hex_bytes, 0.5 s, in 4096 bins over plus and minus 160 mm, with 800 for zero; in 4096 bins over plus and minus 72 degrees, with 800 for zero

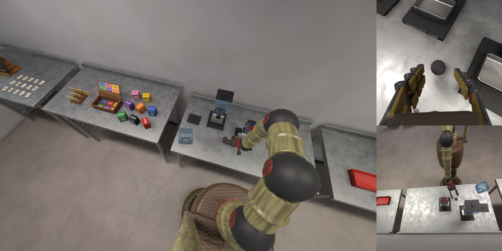R 339 1087 471, -12 85 51, 97 0 24, 64. Base. Camera 1927, 0 87 49, 100 0 0

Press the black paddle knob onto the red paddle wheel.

8307EDA68800800800838800800800
